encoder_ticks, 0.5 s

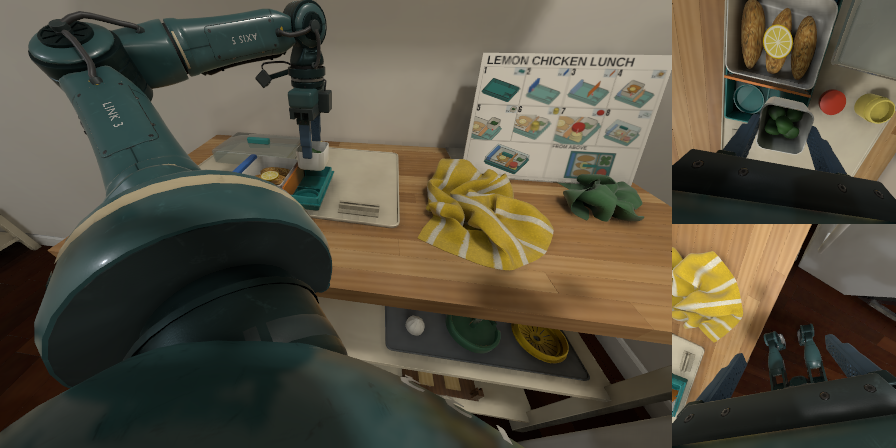R joints 141 9 -110 73 -40 98 -122, 416 -18 247, 0 0 -100, 0 -100 0, 110. L joints 33 115 -24 101 -67 97 -43, 295 529 109, -1 0 -100, 69 73 -1, 64. Torso joints 266. Base. Head 58 42. Camera 74 71 321, 39 63 -67, 85 -53 0
3654,2155,801,2876,1595,3164,660,110,2424,3351,1778,3199,1281,3156,1562,64,266,0,0,2048,2708,2525

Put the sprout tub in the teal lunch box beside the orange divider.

3654,2155,801,2877,1595,3164,660,110,2446,3350,1712,3221,1265,3110,1560,54,266,0,0,2048,2708,2525
